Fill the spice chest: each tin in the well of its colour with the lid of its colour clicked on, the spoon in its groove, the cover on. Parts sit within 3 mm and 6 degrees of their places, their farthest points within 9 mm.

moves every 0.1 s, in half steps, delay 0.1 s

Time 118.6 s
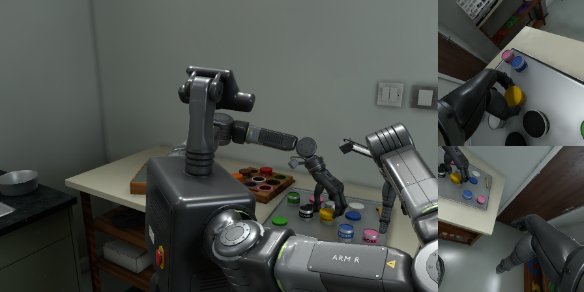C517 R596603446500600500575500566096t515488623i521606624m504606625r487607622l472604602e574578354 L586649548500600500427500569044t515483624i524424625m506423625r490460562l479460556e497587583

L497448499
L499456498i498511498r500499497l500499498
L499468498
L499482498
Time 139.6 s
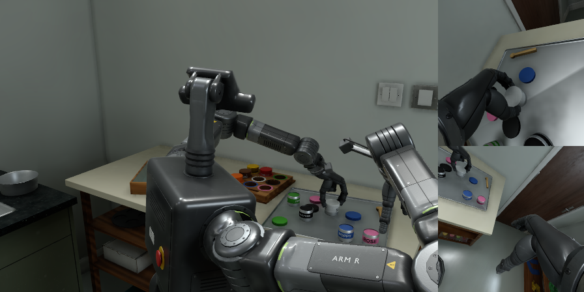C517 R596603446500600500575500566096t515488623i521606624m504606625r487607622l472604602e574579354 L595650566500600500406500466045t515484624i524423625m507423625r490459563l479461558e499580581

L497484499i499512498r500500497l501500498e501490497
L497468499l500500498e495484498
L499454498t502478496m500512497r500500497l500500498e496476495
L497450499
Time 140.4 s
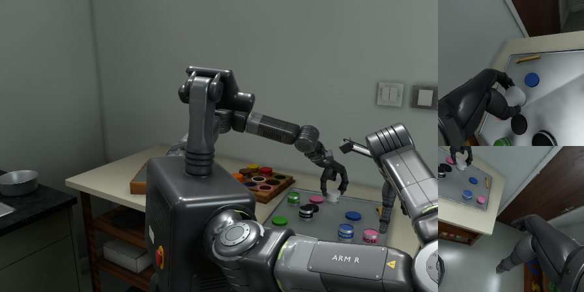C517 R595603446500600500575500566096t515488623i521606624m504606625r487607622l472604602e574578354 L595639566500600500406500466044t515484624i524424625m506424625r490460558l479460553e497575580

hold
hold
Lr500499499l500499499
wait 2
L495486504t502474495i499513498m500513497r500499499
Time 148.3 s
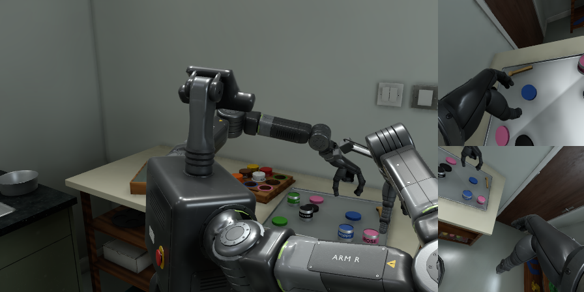C517 R596603446500600500575500566096t515488623i521606624m504606625r487607622l472604602e574578354 L608639561499600500401499487058t515490625i523417625m507416626r490460566l479461560e508578576

L513514486
L504510494
L499506498
L497504499
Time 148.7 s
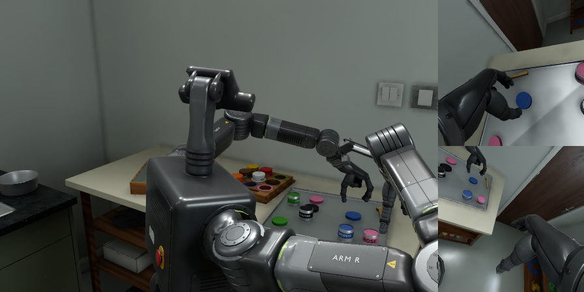C517 R596603446500600500575500566096t515488623i521606624m504606625r487607622l472604602e574578354 L612642557500600500401500487058t515490625i523417625m507416626r490460566l479461560e512579574

hold
hold
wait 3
L496498502
hold
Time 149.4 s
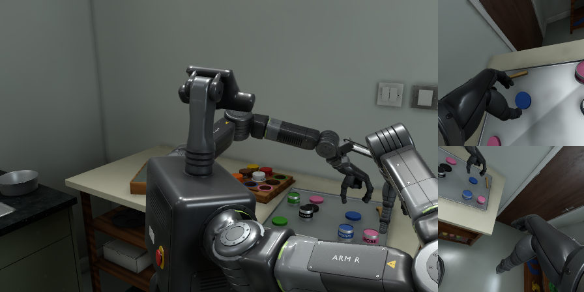C517 R596603446500600500575500566096t515488623i521606624m504606625r487607622l472604602e574578354 L612643557500600500401500487058t515490625i523417625m507416626r490460566l479461560e512580574

hold
hold
L498514501
L498532501
L498552501
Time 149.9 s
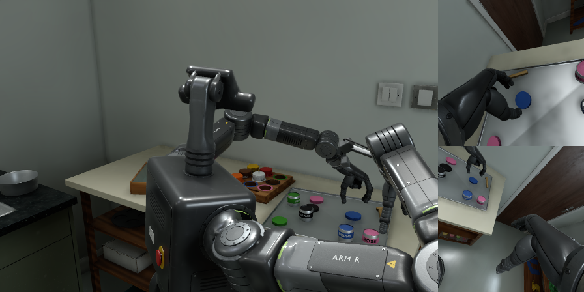C517 R596603446500600500575500566096t515488623i521606624m504606625r487607622l472604602e574578354 L611644557500600500401500487058t515490625i523417625m507416626r490460566l479461560e512580574

L498558501
L497550499e510520498
L497532499t500498500i501502500m500503500e507508497
L499514498t500493500i501508500m500509500
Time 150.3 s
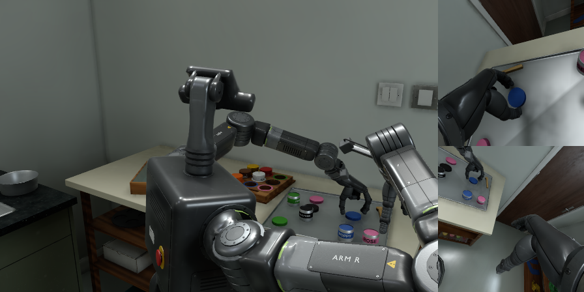C517 R596603446500600500575500566096t515488623i521606624m504606625r487607622l472604602e574578354 L611655558499600500401499487058t515490625i523417625m507416626r490460566l479461560e514585574

Lt500489500i500512500m500512500
Lt500489500i500511500m500510500
Lt500500499i500501500m500501500
Lt500495499i499501499m500501499r500500499l500500499
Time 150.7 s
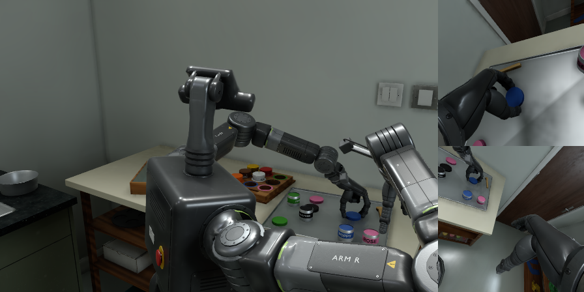C517 R595603446500600500575500566096t515488623i521606624m504606625r487607622l472604602e574578354 L611656557500600500401500487046t515486625i524424626m507424626r490460566l479461560e514585574

Lt501489498i499502499m499503498r500500497l500500497
Lt501487498i499504499m499504498l501500497
Lr500500497
Lt501488499i499507499m500507499r500500497l501499497
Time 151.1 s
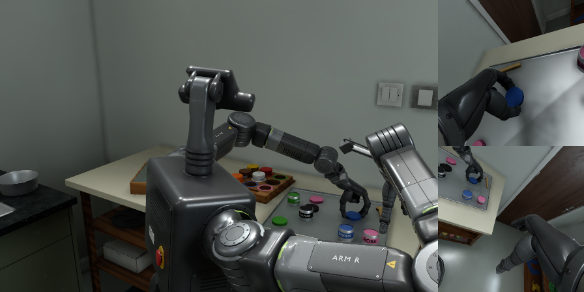C517 R596603446500600500575500566096t515488623i521606624m504606625r487607622l472604602e574578354 L611657557500600500401500487046t515484624i524423625m506423625r490460563l479461557e514585574

L498492501t500489499
L498480501r500500497
L497456499r500500497l500500498
L497428497
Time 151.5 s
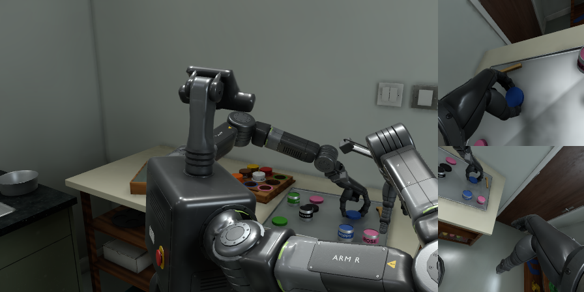C517 R596604446500600500575500566096t515488623i521606624m504606625r487607622l472604602e574578354 L611655558500600500401500487046t515485624i524424625m506424625r491460560l479460554e514585574

L487418479t500487499m500505499r499499498l500500498
L475426450
L460450421e486460497
L453476405r500499499l500499499e494462492
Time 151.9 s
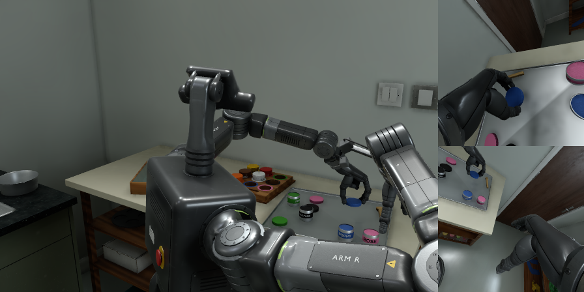C517 R595603446500600500575500566096t515488623i521606624m504606625r487607622l472604602e574578354 L608641551500600500401500487046t515485625i524424625m506424625r490459558l479460552e511579574

L449492400
L448502398
L454500411r500499499l500499499
L463502429
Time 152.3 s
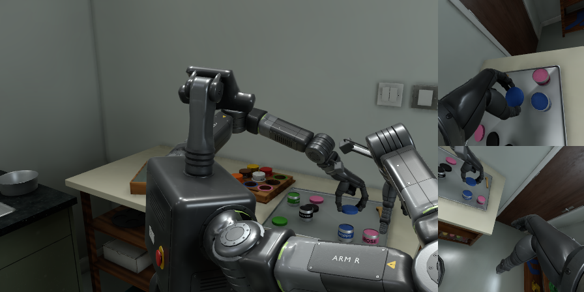C517 R596603446500600500575500566096t515488623i521606624m504606625r487607622l472604602e574578354 L599639532500600501401500487045t515485625i524424625m506424625r490459557l478459552e510573573

L475504452
L485506469
L489508485
L492506492e503496497
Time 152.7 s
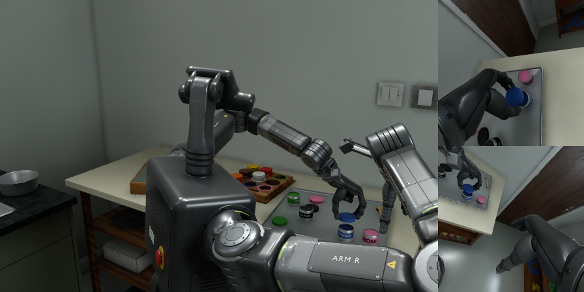C517 R596603446500600500575500566096t515488623i521606624m504606625r487607622l472604602e574578354 L595640523500600500401500487045t515485625i524424625m506424625r490458556l478458551e513572571

L497504497
hold
hold
L498500501
hold
